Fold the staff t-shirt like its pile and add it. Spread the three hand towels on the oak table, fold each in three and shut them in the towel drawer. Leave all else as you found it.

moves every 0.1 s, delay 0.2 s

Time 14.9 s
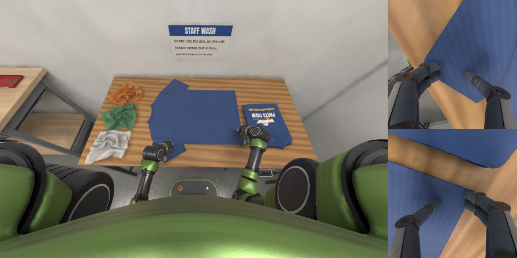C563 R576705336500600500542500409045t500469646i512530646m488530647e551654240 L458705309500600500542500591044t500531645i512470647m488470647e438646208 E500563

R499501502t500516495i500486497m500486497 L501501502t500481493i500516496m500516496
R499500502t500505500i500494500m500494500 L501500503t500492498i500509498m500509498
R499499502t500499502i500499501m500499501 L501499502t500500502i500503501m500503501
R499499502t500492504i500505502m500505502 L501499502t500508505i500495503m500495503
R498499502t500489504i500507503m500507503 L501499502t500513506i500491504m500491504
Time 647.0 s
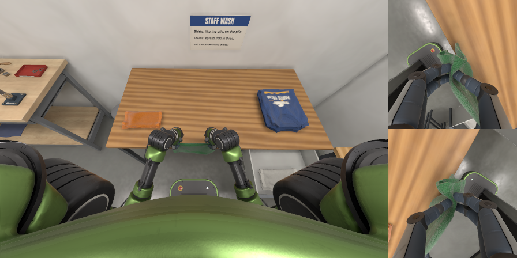C563 R522675317500600505557504418002t500490643i512509644m488509645e564651225 L475675316500600506557495582001t500509643i512491644m488490645e436651223 E500563

B476453500
B474449500
B472446500
B470443500
B469441500
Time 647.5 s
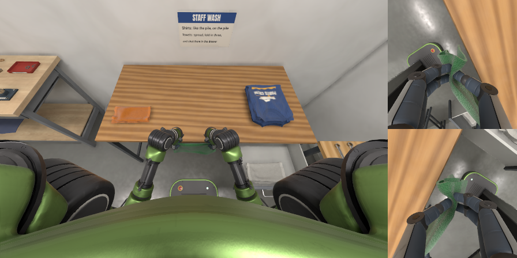C563 R522675317500600505557504418002t500490643i512509644m488509645e564651225 L475676316500600506557495582001t500509643i512491644m488490645e436651223 E500563

B468438500
B467436500
B467435500
B467435500
B466435500
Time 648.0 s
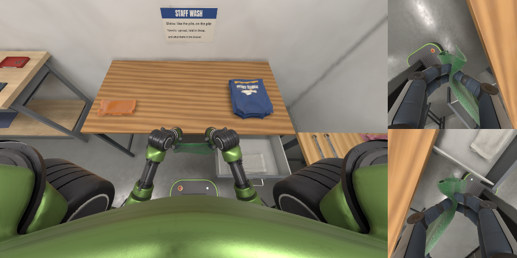C563 R522675317500600506557504418002t500490643i512509644m488509645e564651225 L475675316500600506557495582001t500509643i512491644m488490645e436651224 E500563

B466435500
B467436500
B467437500
B468438500
B469440500
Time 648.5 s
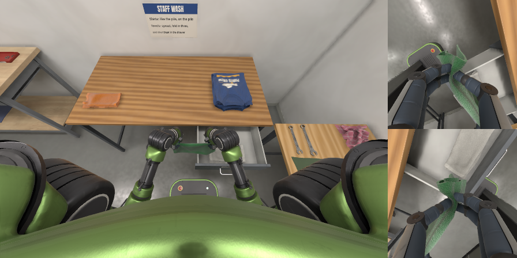C563 R522675317500600506557505418002t500490643i512509644m488509645e563651226 L475675317500600506557495582001t500509643i512491644m488490645e435651224 E500563

B471444500
B472447500
B474450499
B476454500
B479459500
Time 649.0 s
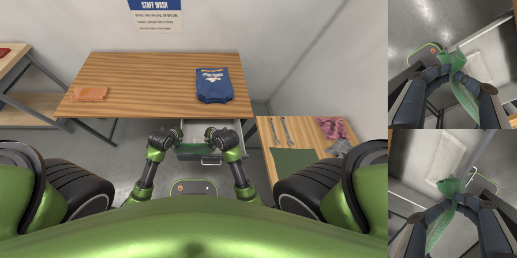C563 R521675317500600506557505418002t500490643i512509644m488509645e563651226 L474675317500600506557495582001t500509643i512491644m488490645e434651224 E500563

B481463500
B484468500
B486473500
B489478500
B491483500
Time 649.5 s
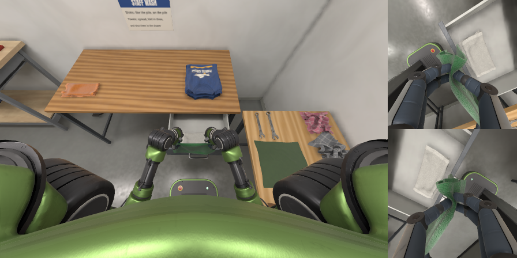C563 R521675317500600506557505418002t500490643i512509644m488509645e563651226 L474675317500600506557495582001t500509643i512491644m488490645e434651224 E500563

B494489500
B497495500
hold
hold
R499500500
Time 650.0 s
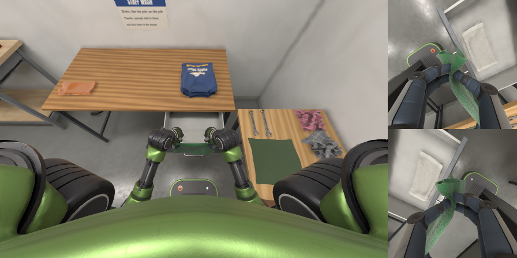C563 R521675317500600506557505418002t500490643i512509644m488509645e562651226 L474675317500600506557495582001t500509643i512491644m488490645e434651224 E500563

hold
hold
hold
hold
hold
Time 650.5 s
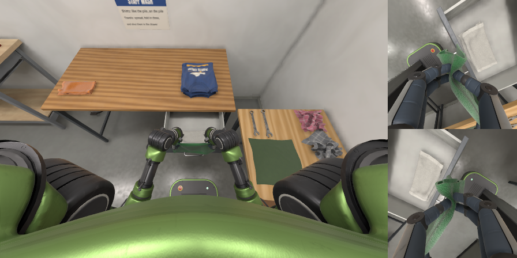C563 R522675317500600506557504418002t500490643i512509644m488509645e564651225 L475675316500600506557495582001t500509643i512491644m488490645e435651224 E500563

hold
hold
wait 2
R500502497 L500502497
R501504495500499500500 L500504494
R501507491 L501507491499501500500
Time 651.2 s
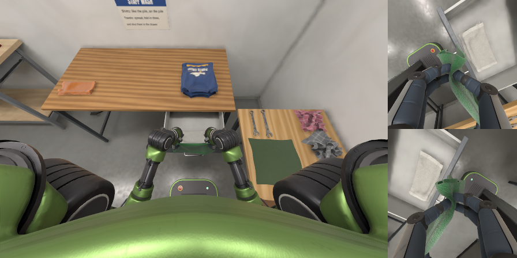C563 R522675317500600506557504418002t500490643i512509644m488509645e563651225 L475675316500600506557495582001t500509643i512491644m488490645e435651224 E500563

R501509490499498500500 L501509489
R501511488499498500500 L501511488499502500500
R502514489499497500500 L501514488499502500500
R502517491499497500500 L501517491499502500500
R501521493 L500521494499502500500
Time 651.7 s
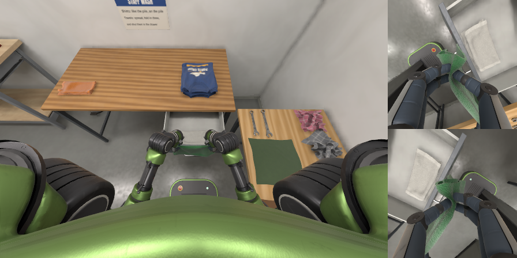C563 R522678314500600505559504419002t500490643i512509644m488509645e565650222 L475678313500600505557496582001t500509643i512491644m488490645e433650221 E500563

R501525496498499500500 L500525496
R500528498 L499528498499501500500
R500529500498500500500 L499528500498500500500
R500527502498500500500 L499527503497499500500
R501524509497500500500 L500524510496499500500
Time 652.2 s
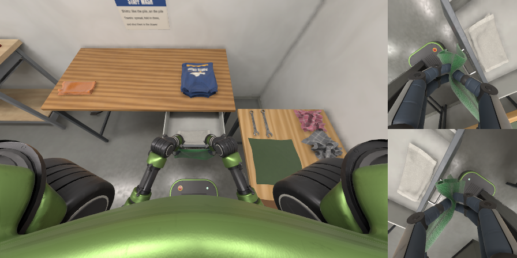C563 R522687312500600503561502421002t500490643i512509644m488509645e567649219 L476687311500600503559497581001t500509643i512491644m488490645e431649217 E500563

R501522517496501501500 L500522518495499500500
R501519525495501500500 L500519524495499500500i500514494
R500517528494501500500 L499517528494499500500
R500515529493502500500 L499515529494498500500
R500514528493502500500 L499514529493498501500t500482490
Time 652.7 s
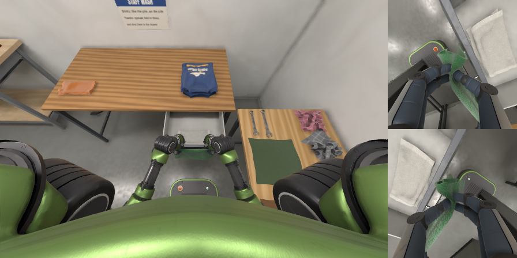C563 R522698316500600498560498420002t500491643i512509644m488509645e563650223 L475698316500600497558502581001t500509643i512491644m488490645e435651223 E500563

R500513528493502500500 L500513528493498501500
R500512528493502500500 L500512527493498500500
R501513528493502500500 L500513527493498500500
R501514527492502500500t500519490 L499514527493498500500
R500515526492502499500 L499515527493498501500
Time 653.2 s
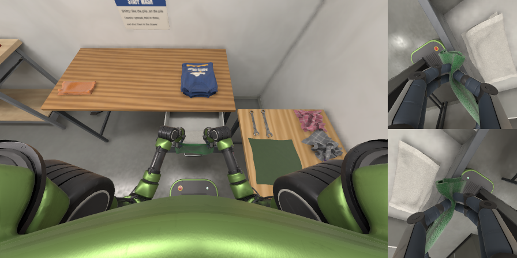C563 R522704327500599487558490419002t500491643i512509644m488510645e557653238 L475704327500599487556511582001t500509642i512491644m488490645e441654237 E500563

R500516526493503499500 L499516526492498501500
R500518524493503499500 L500518524493497501500
R501520522493503499500 L500520521493497500500
R501522518494502500500 L500522517494498500500
R500524514495502500500 L499524514495498500500
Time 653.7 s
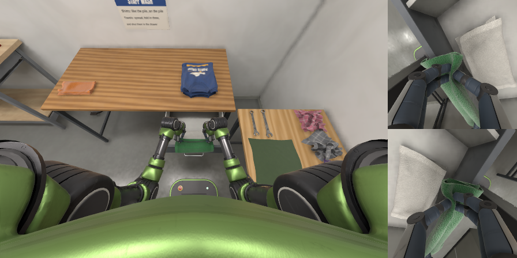C563 R522711338500597476555480419002t500491643i512509645m488510645e552654253 L475711338500597476553521582001t500509642i512491644m488490645e446654253 E500563

R500525511496501500500 L499525511496499501500t500482491
R500524509497501499500 L499524509497499501500
R500522507498501499500 L500522507498499501500
R500520505 L500520505
R500517503500501500500 L500517504500499500500
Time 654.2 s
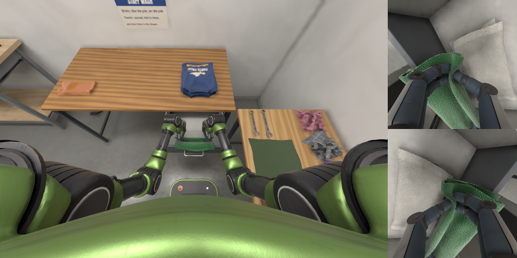C563 R522721344500595468553473420002t500491643i512509645m488510645e550652264 L475721344500595468551527582001t500508642i512491644m488490645e448652263 E500563

R500515502 L499515502
R501512501501501500500 L499513501501499500500
R501510501 L499510501
L500506501
R500503500
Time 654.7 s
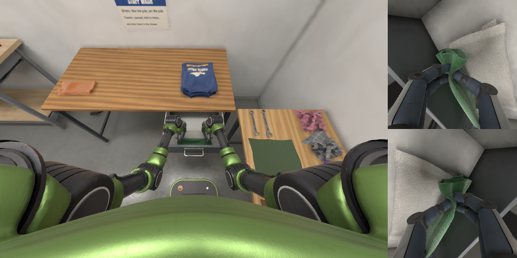C563 R522728346500594467552472419002t500491643i512509645m488510645e549651268 L475728346500594467550529582001t500508642i512491644m488490645e448651267 E500563

hold
hold
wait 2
R500500502 L499500502501499500500
R500502505501501499500 L499502505
R500504509502502499500 L499504509502499500500
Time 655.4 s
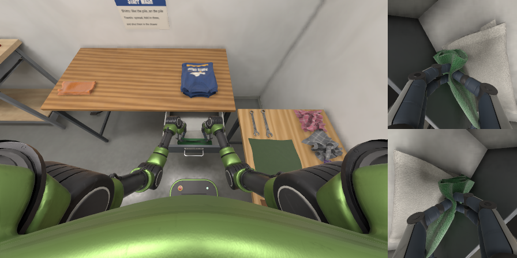C563 R522730347500595468551472419002t500491643i512509645m488510645e549651268 L475730346500595468549528582001t500508642i512491644m488490645e449651267 E500563

R500506512504502499500 L499506512503498501500
R500508515504502500500 L499508515504498501500
R500508517505502500500 L499508517505498501500
R500508518505502500500 L499508518505498501500
R500508519505502499500 L499508519505498500500
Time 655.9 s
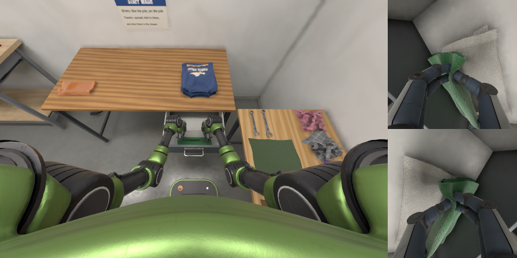C563 R522731350500595470550474417002t500491643i512509645m488510645e548650271 L475731350500595470547526584001t500508642i512491644m488490645e449650270 E500563

R500507519505502499500 L499508519505498500500
R500507519506502499500 L499507519506498500500
R500507518505502500500 L499506518506498501500
R500506517505502500500 L499505517505498501500m500516493
R500504514504502500500 L500504514504499501500
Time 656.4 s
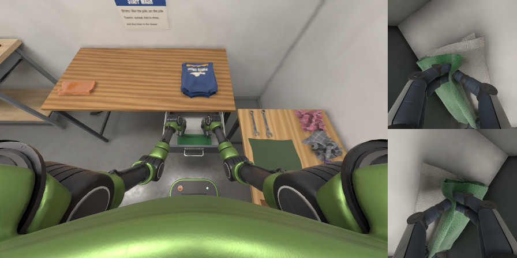C563 R521736359500597477547480414002t500491643i512509645m488510645e547649277 L474736358501597477545520587001t500508642i512491644m488490645e450648276 E500563

R500503510 L500504510503499500500
R500501506502501500500 L500502506
hold
hold
hold
